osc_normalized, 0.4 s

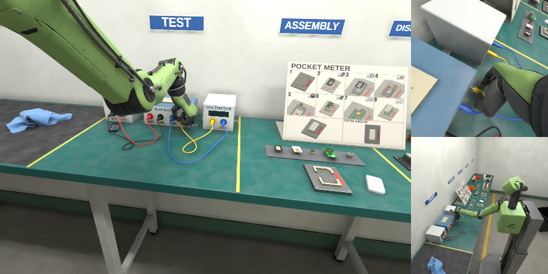R 613 -331 30, 24 38 -90, -10 -91 -41, 0, tips 18 36 105, 19 56 107, 6 45 63, -11 43 55. Base. Camera -193 -428 367, 90 0 -44, 1 -100 3

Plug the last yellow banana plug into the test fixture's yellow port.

[0.045, -0.004, 0.012, 0.014, -0.010, 0.001, 0.99, 0.000, 0.000, 0.000, 0.000, 0.000, 0.000, 0.000, 0.000, 0.000, 0.000, 0.000, 0.000, 0.000, 0.000, 0.000]
